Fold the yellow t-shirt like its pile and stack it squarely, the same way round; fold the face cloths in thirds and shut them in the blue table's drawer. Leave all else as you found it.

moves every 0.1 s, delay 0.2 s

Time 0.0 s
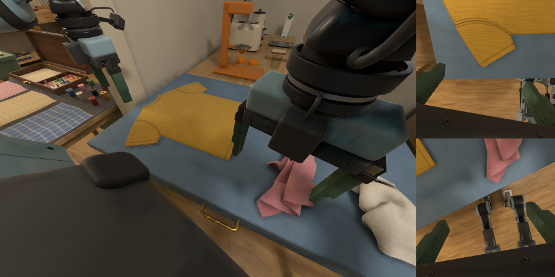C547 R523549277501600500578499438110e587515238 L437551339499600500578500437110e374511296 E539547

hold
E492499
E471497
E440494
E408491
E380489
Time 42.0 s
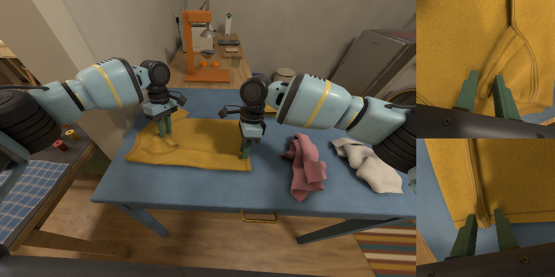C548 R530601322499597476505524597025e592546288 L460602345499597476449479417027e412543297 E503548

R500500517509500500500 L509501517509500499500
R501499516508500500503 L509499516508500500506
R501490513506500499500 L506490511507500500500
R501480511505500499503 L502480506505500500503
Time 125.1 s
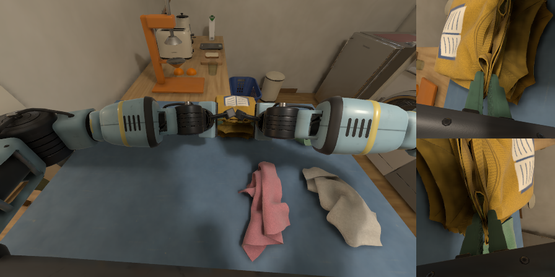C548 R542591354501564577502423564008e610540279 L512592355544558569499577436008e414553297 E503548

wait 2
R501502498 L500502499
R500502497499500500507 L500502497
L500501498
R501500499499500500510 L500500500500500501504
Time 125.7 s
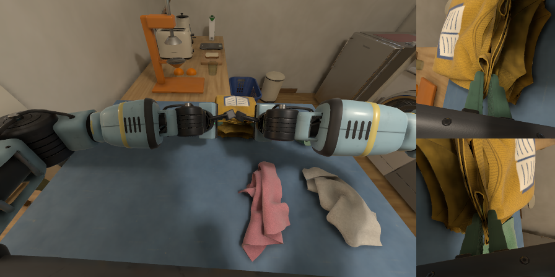C548 R542592354501564577502423564009e610540279 L512593354544558569499577436008e414553297 E503548

R501499500 L500499501
R501500500499500500497 L500498501499500500506
R500499501
R500498501500500500505 L500498501500500500506
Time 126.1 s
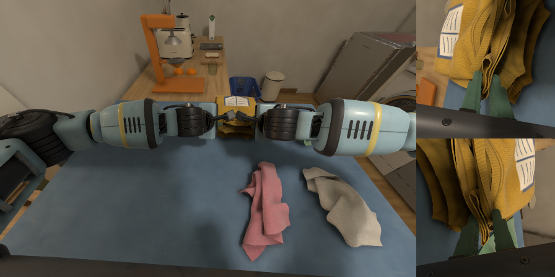C548 R542591353501564577502423564019e611540279 L512593354543558569498577436018e414553297 E503548

R500498501 L500498501
R500498500 L500498500
R500499496498500500500 L500499496498500500500
R499500492496500500500 L500500492496500500500
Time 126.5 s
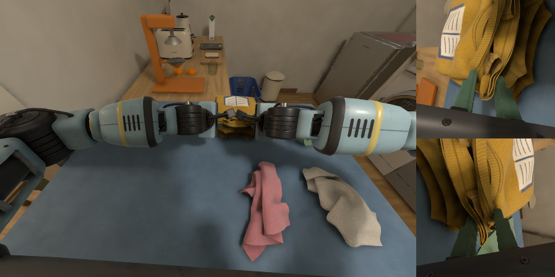C548 R542591353501564577502423564024e611540279 L512592354543559568498576435024e414553297 E503548

R499500490496500500500 L500500490496500500500
R500500490496500500500 L500500489496500500500
R500501490495500500500 L499500489495500500500
R499501489495500500500 L499500490495500500500
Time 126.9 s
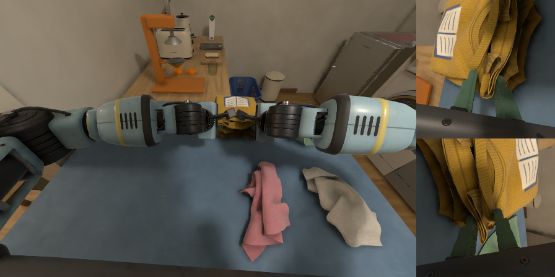C548 R542591350501568573502427568024e611539278 L512592351543562565498573432024e413552297 E503548

R499500489495500500500 L500500490496500500500
R500500490495500500503 L500501489496500500503
R500500488495500500500 L499501488495500500500
R499499486495500500500e500492499 L499500486494500500500
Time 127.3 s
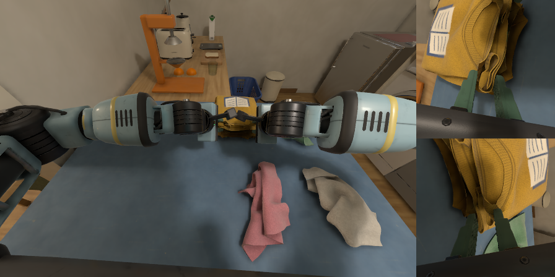C548 R542591345501573568502432573025e612537278 L512592346543566561499568427024e412551297 E503548

R499499485495500500500 L500499485494500500500
R499500485495500500503 L500499485495500501500
R500500485494500500500 L499500485495500501500e497495500
R501498486494501501500 L498498485494500501505e497494500
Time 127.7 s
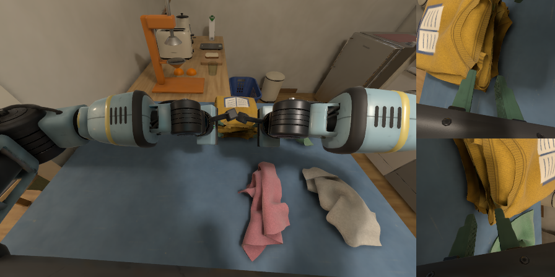C548 R542591339501578562501438578030e612535277 L512592340543571555499562421027e412550296 E503548

R507492488493502501500 L491493489493497503500e500487501
R516486490492504502504 L484487492491493507500
R520483491491505502500 L480484493490492509500
R520482491491505502500 L480484493490492509504
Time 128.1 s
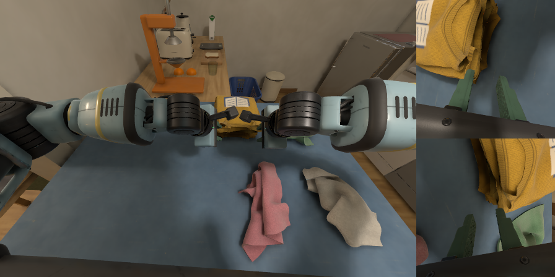C548 R544588333502584554504446584034e614533275 L509589334539578550499554416032e411546296 E503548

R519483491491504502500 L479485494490491509500
R520483491490504503504 L479484493490491509500
R520482491490505503500 L479483493490492509500
R519482491491505502500 L479483493490492509504
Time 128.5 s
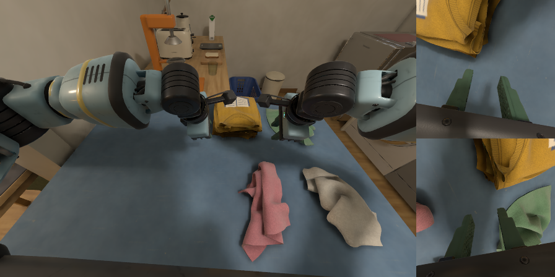C548 R553580329502591542512458590038e620529270 L500582331521589541504541409036e411538297 E503548

R519483491491504502500e508491489 L479484493491491509500
R520483491491505502500e508492489 L479484492491491508500
R526485489491508502500e509493487 L472484489491490505500
R531488488491510502503 L463486486491489501500
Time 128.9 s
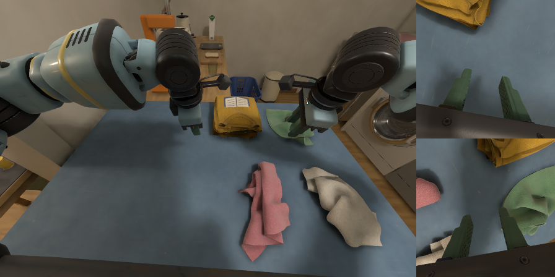C548 R562573325501596529520472594038e624526265 L490575328505596529512528405040e412531296 E503548

R533489487492511501500 L459486484491489499500
R533489487492511501500 L459486484491489499500
R533489487491511502500 L460487484491489499500e468495483
R533489488491511502500 L461487485491489499500
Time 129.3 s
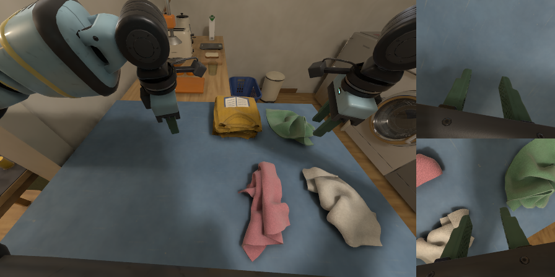C548 R573568321501598518532483593041e629525258 L476569323500598517525517405040e403528293 E503548

R533489488492511501500 L460486485491489499500
R531490488492511501500 L463487485492489499500e473494480
R519494492495507501500 L478492491495493499500e483493486
L493497497
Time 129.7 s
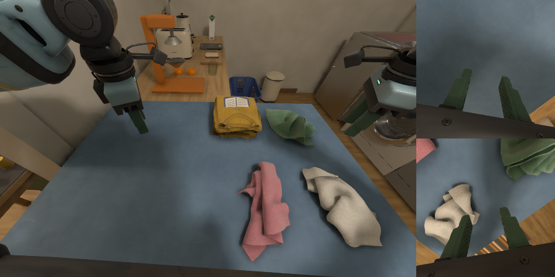C548 R590562315500600503550497587041e633525252 L457562315500600503543503410040e390527285 E503548

hold
R500500501
hold
hold
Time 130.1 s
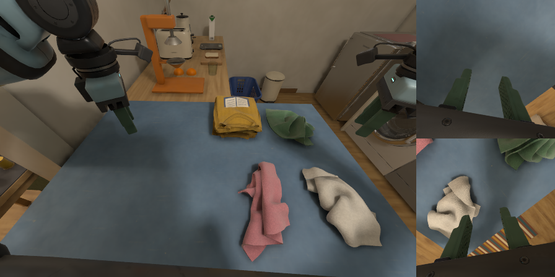C548 R593561313500600500553500584041e634525250 L453561314500600500547500411040e385525281 E503548

hold
R499500501
hold
hold
hold
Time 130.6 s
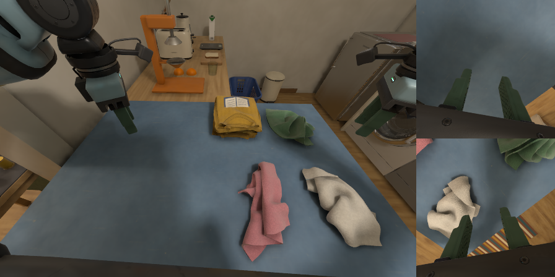C548 R593561314500600500553500585041e634525250 L453561314500600500546500411040e385525281 E503548

R501504504500493500500
R502509508500485500497
R502511510500482500500
R502511510500483500500
